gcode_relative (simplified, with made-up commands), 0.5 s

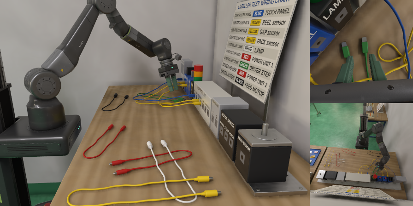R 634 233 920, 25 -24 -94, -70 -72 0, 30. Base. Camera 455 -1025 1242, 6 95 -30, 100 -7 -1

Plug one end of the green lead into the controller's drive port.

G91 G1 X-1.1 Y-7.7 Z-8.6 A0.0 B0.3 C-1.6 S29.7
